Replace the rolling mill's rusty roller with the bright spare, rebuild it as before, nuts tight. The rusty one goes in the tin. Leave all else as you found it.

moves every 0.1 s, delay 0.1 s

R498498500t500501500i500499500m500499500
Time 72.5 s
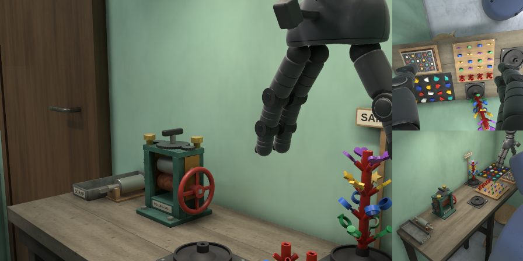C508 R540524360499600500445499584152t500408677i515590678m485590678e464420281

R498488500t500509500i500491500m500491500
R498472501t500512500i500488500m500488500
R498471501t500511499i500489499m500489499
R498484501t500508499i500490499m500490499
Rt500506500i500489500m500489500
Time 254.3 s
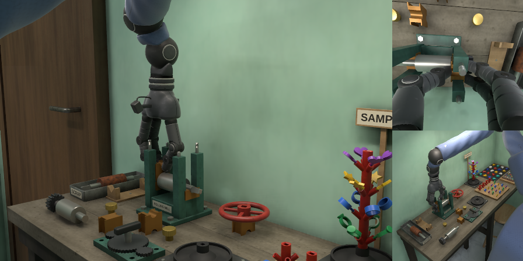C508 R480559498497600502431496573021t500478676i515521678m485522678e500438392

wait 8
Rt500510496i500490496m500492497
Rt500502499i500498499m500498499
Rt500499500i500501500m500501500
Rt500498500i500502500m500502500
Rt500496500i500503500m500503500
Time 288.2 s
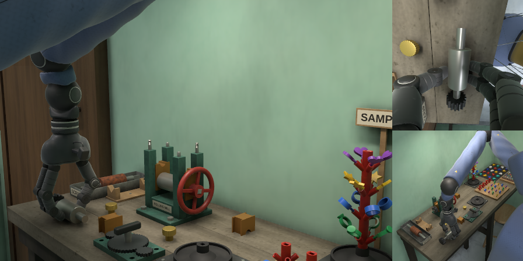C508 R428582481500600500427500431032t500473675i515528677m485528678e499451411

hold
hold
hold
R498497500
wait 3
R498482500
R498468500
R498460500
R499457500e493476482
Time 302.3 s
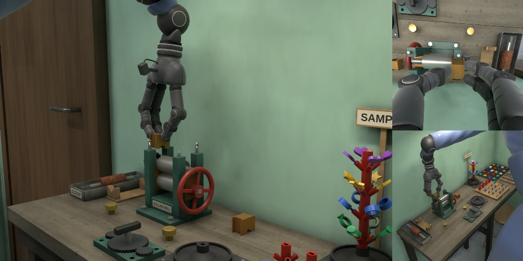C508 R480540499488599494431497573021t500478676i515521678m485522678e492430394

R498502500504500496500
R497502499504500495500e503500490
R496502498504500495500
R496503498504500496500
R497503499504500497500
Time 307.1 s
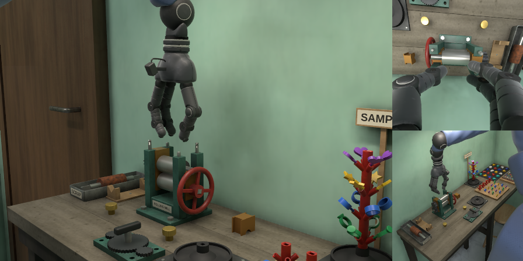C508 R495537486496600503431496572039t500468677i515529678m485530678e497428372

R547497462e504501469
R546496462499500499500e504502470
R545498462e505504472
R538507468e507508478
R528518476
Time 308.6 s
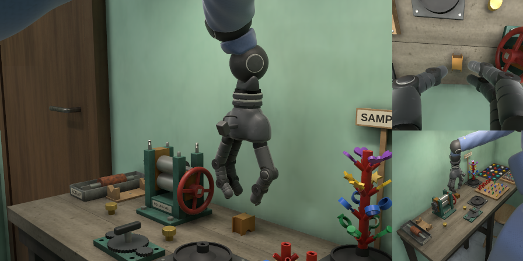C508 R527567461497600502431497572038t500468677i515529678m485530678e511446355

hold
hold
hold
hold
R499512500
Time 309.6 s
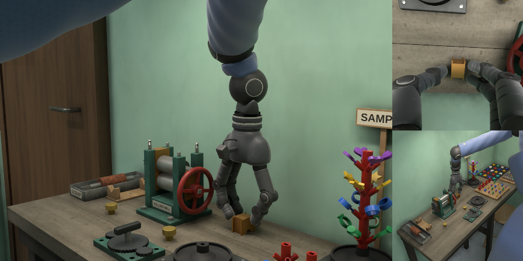C508 R527578461498600502431498573038t500468677i515529678m485530678e516454356

hold
Rt500505500i500495500m500495500
Rt500506500i500494500
Rt500506500i500494500m500495500
Rt500506500i500494500m500495500
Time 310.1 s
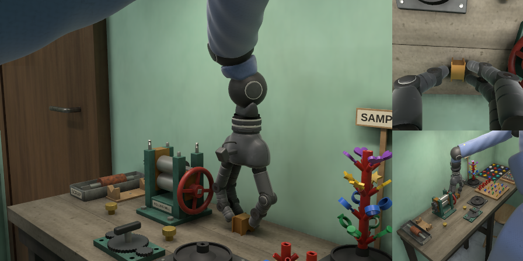C508 R527578461498600502431498573031t500472677i515526678m485526678e516454356

Rt500505500m500495500
Rt500505498i500495498m500496499
Rt500512495i500490496m500492497
Rt500515493i500488495m500489495
Rt500514494i500489496m500490496
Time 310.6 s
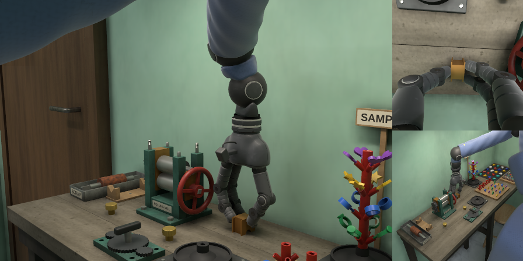C508 R527578461498600502431497573022t500477676i515521678m485522678e516455356

Rt500515494i500488496m500489496
Rt500518493i500486495m500487496
Rt500519492i500485494m500486495
Rt500520492i500484494m500485495
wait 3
R499497501
hold
R498497500
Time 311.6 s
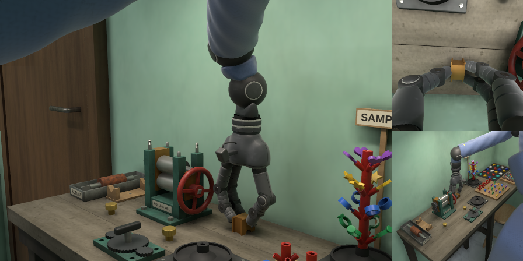C508 R527578461498600502431497573021t500478676i515521678m485522677e516454356

hold
hold
R499484500e496492499
R499469501e492485498
R496460502e491482498
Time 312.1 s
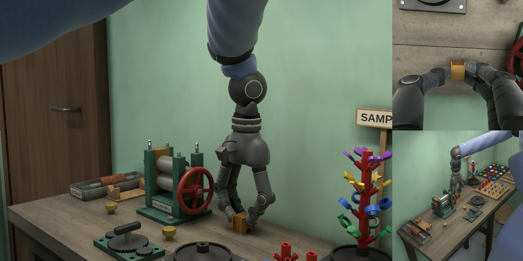C508 R527576461498600502431497573021t500478676i515521678m485522677e515453356

R492458504e490482501
R483456511498500502500e488480510
R474456517497500503500e487479519
R468455523497499503500e485477524
R465455524497499503500e483477526
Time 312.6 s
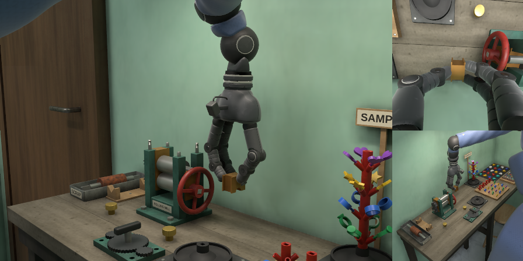C508 R520554465496600500432497573021t500478676i515521678m485522677e508441358

R464456524497500503500e474467529
R464458524497500503500e470465530
R467468522497500503500e478477527
R472485517497500503500e490493523
R485505510e502505515
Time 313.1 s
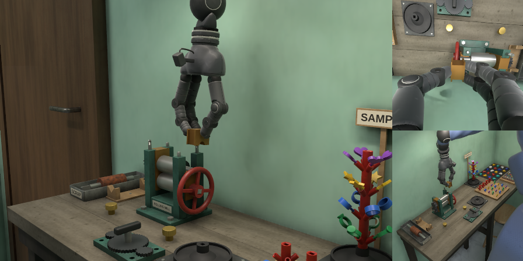C508 R500532478491599494431498573021t500478676i515521678m485522677e494425374

R495519504e509512507
R499516501e509511502
R498505500t500519493i500485495e504505501
hold
hold
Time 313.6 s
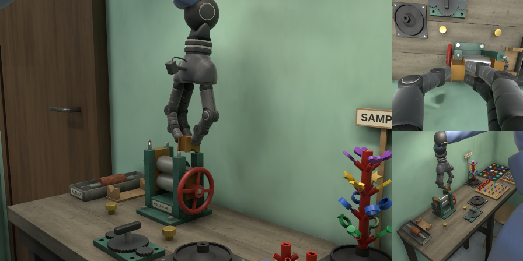C508 R498539479490599493431498573021t500478676i515521678m485522677e496428376

hold
hold
R499499500t500517493i500486495m500486495
R499499500
hold
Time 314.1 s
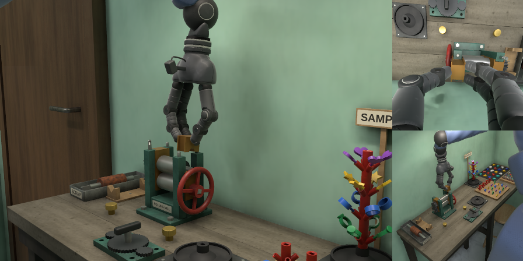C508 R498538479490599493431498573021t500478676i515521678m485522677e496428375

hold
hold
R498501500500500502500
R498503500
R500503501
R500501502
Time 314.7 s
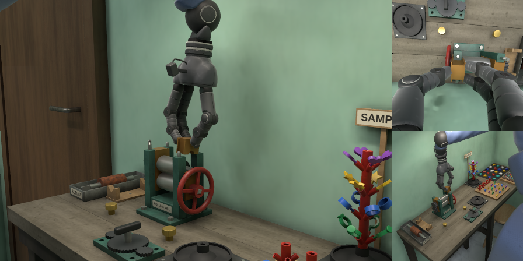C508 R498540479488599493431497573021t500478676i515521678m485522677e497429375

R499501502501500499500
R499502501502500498500
R498502499504500496500
R497502498505500495500
R497502498504500495500
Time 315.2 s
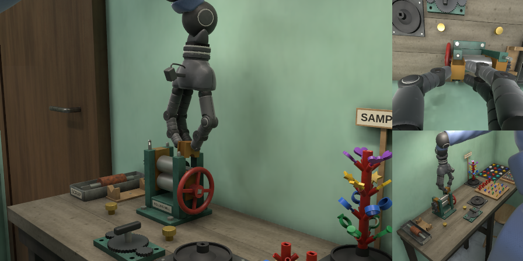C508 R498542479492600497431496573021t500478676i515521678m485522678e499430373

R497503499504500496500
R497504500
R498504499
R498504500
R498504501
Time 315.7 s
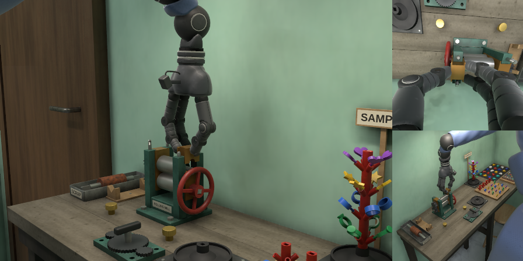C508 R497545479496600502431496572021t500478676i515521678m485522677e501432369

R498503501
R498503500
R499504500
R499504500e501502502
R499503501
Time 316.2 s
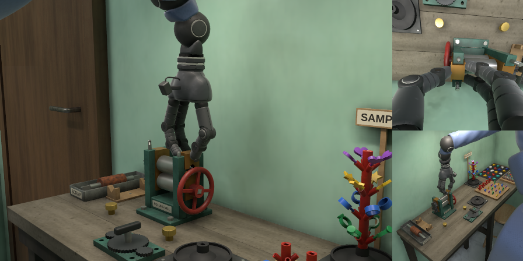C508 R497548479496600502431496572021t500478676i515521678m485522677e502433369

R498503501
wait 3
R499500500t500513496i500489497m500490497
Rt500504499i500496499m500497499
Rt500499500i500501500m500501500
Rt500498500i500502500m500502500
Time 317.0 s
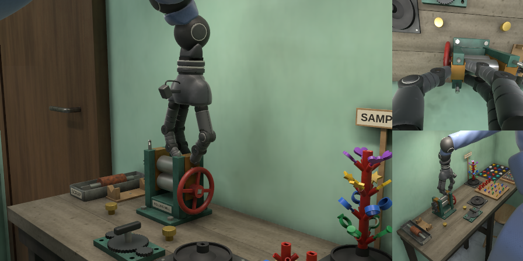C508 R497549479496600502431496572023t500477676i515522678m485523678e502434370

Rt500497500i500503500m500503500
Rt500496500i500504500m500504500
Rt500494500i500507500m500505500
Ri500508500
Ri500508500
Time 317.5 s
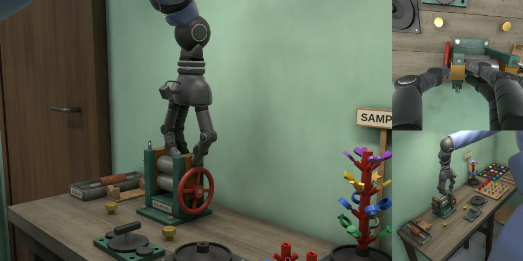C508 R497549479496600502431496572033t500471677i515527678m485528678e502434370

Ri500506501
Rm500501500
Ri500502501
hold
Ri500500501
hold
R498496501
R499484500i500499500
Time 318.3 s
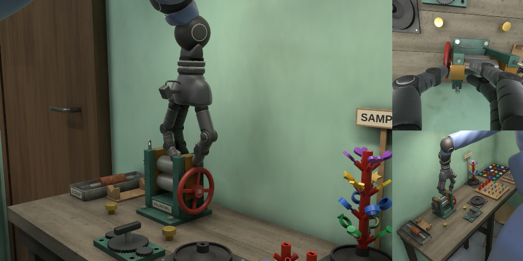C508 R497549479496600502431496572039t500469677i515532679m485529678e502434369

R497472498t500504500i500495499m500496500
R489473487t500505500i500494499
R479485474499500499500t500504500i500494500m500496500e495491476
R473504463t500502500i500497500e500498469
R468519457499500499500t500508497i500494498m500494498e506506467
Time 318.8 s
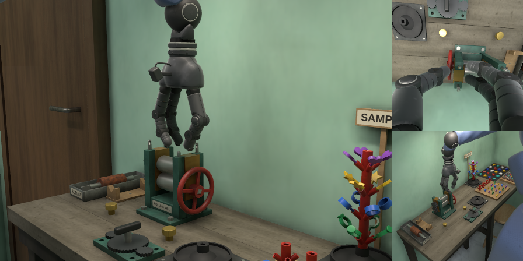C508 R492540471497600502431497572029t500474676i515526678m485526678e499429363

R467527454t500500501i500499500m500499500e509511467
R466527454499499499500t500498501e509512468
R465527455e508513470
R466527456e507513474
R475528467499500500500
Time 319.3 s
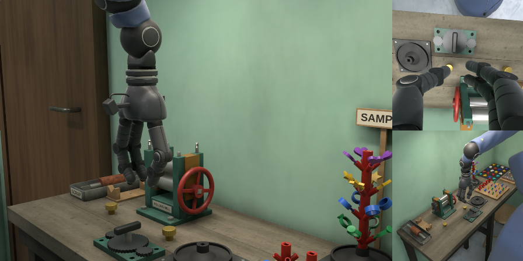C508 R475555446500600501430499572027t500474677i515525678m485524678e503433345

R484528480
R492519492
hold
R498498500
hold
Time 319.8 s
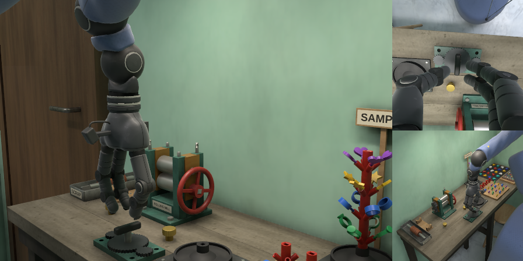C508 R470565438500600500430499572028t500474677i515525678m485524678e506438342

hold
hold
R500512501
R500524501499501499500e510513510
R500525500e509513510
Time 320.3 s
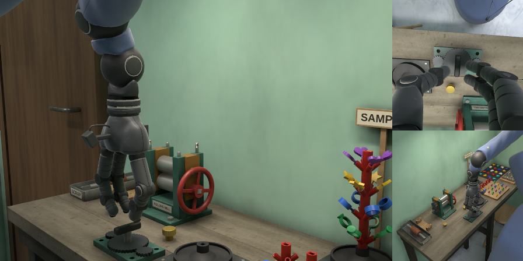C508 R470568438500600500431500572028t500474677i515525678m485524678e507439343

R499517500e507510505
R498507500e505507500
Re503504498
hold
Rt500505500i500496500m500497501
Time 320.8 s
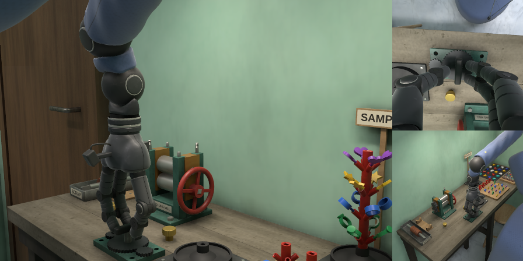C508 R470574438500600500431500572028t500474677i515525678m485524678e509443347

Ri500495500m500496501
Rt500506500i500495500m500495500
Rt500506500i500495500m500494500
Rt500505500i500495500m500494500
Rt500506500i500495500m500494500
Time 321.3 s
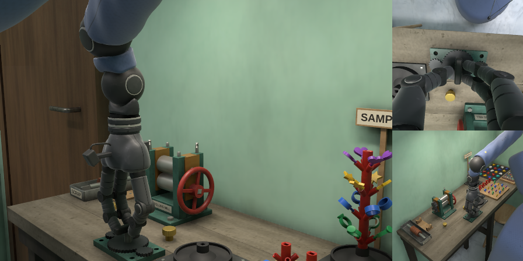C508 R470574438500600500431500572013t500482677i515518678m485518679e510443347

Rt500505500i500499500m500499500
R499499500500500500500t500506497i500495498m500494497
Rt500518491i500485494m500484493
Rt500529483i500476489m500474488
Rt500531482i500474488m500473487
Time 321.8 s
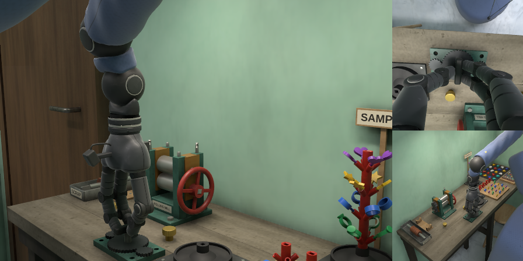C508 R470575438500600500431500572008t500486676i515516678m485516678e510443347

Rt500531482i500474488m500473487
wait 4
R498497500
hold
hold
R498482501
R498467501e488483486
R499458501e485479482
R499454501e485481484
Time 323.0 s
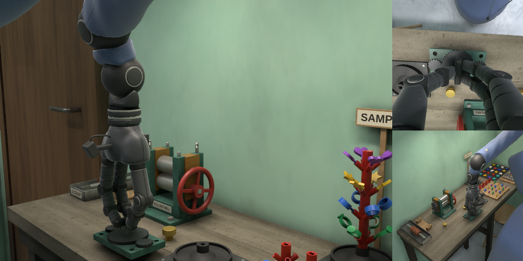C508 R470569438500600500431500572007t500486676i515516678m485516678e507440344

R502453509e486481490
R506454519e486481501
R512458534e488482516
R516462546e489484530
R519464552e490485536
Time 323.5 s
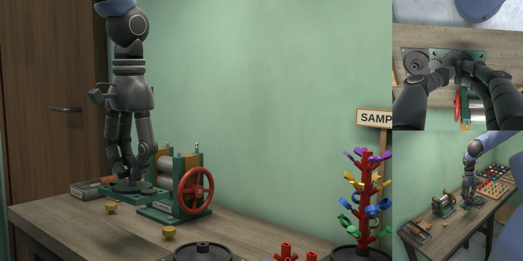C508 R473547446500600500431500572007t500486676i515516678m485516678e500429344

R519464551e489486537
R518464550e487486538
R518464550e485487540
R519465551e484488542
R517470548e485490541
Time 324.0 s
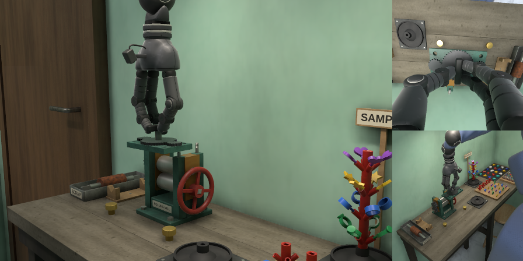C508 R483529473499600499431500573007t500486676i515516678m485516678e492421365

R511492533e495500530
R504513515e506509515
R501515503e508510505
Re504504500
hold
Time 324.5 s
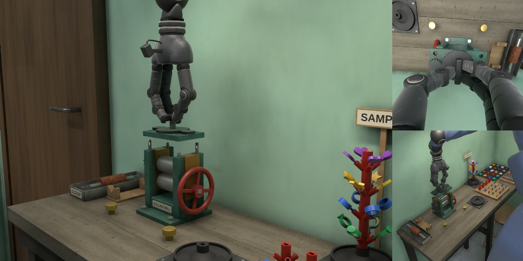C508 R489529489500600499431500573007t500486676i515516678m485516678e490421378

R497496500
hold
hold
R499497500
R498497499
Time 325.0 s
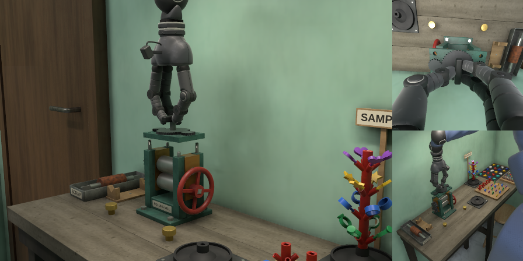C508 R488529488500600500431500573007t500486676i515516678m485516678e490421378

R498497500
Rt500530483i500473487
hold
hold
R499496499501499501500
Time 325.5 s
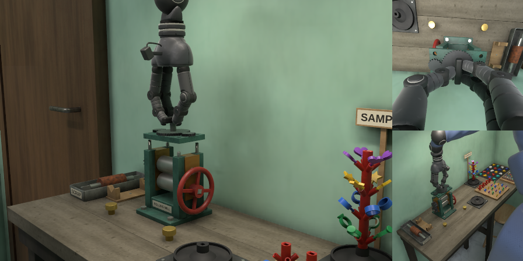C508 R489529488500600500431500573007t500486676i515516678m485516678e490422378

R499497498502499502500
R499499498502500502500e506505493
R498500500501500501500e504504498
R498500501e503504501
R498501501e503504501
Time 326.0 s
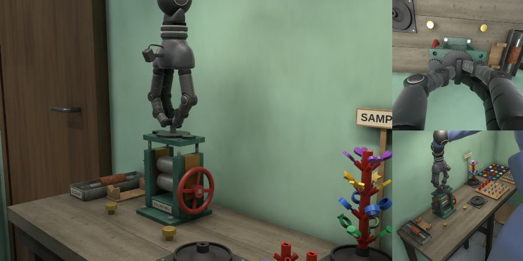C508 R489531488498600502431497572007t500486676i515516678m485516678e493423376

R499501500e503503501
R499500500e502503501
R499500500e502503501
R498501500e502503501
R498501500e503503502
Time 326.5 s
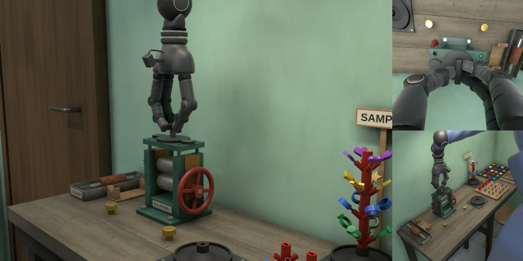C508 R489534488497600502431497572007t500486676i515516678m485516678e494425376

R498502500e503504502
R499504500e503505502
R499495500e501502501
Re500498499
hold
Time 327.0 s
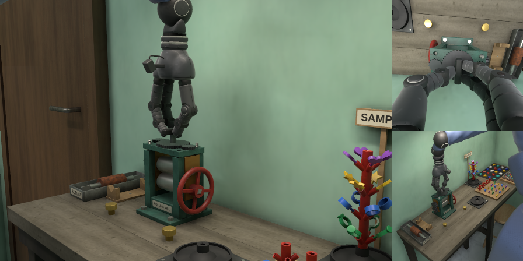C508 R489535488497600502431497572007t500486676i515516678m485516678e495426377

R498495500
hold
hold
R498496500
R498498500
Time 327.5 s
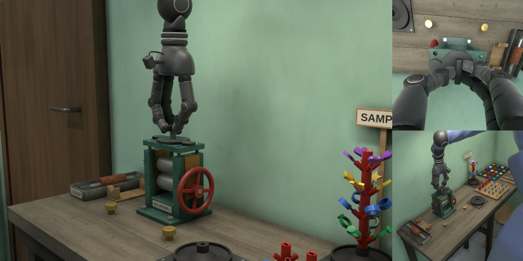C508 R489534488497600502431497572007t500486676i515516678m485516678e495426376

R498500501
R499501501
R499500500
R498500500
R498499500
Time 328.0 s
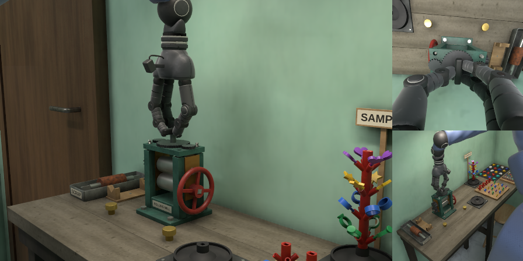C508 R489536488497600502431497572007t500486676i515516678m485516678e495427377

hold
hold
R499500501t500517492i500484494m500485494
Rt500502500i500498500m500498500
Rt500499500i500501500m500501500
Rt500498500i500503500m500503500
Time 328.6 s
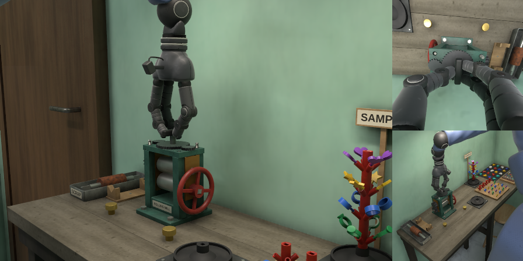C508 R488537488498600502431497572008t500485676i515516678m485516678e496427377

Rt500497499i500503499m500503499
Rt500493500i500507500m500507500
Rt500491500i500506500m500506500
hold
Rt500497500
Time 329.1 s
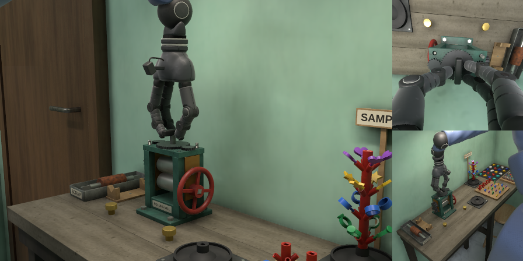C508 R489537488497600502431497572025t500476676i515524678m485524678e496427377

hold
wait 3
R498498500
R498497500
hold
hold
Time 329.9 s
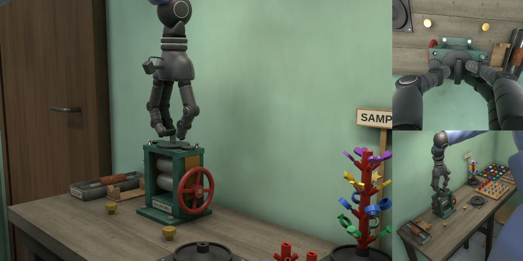C508 R488537488498600502431497572028t500474676i515525678m485524678e496427377

hold
R498484500500499500500e493492498
R498470497500494500500t500499500i500501500m500501500
R497473490500479499500
R498487483500463498500i500501500m500501500e488484486
R498499479499455498500t500499500e489486486
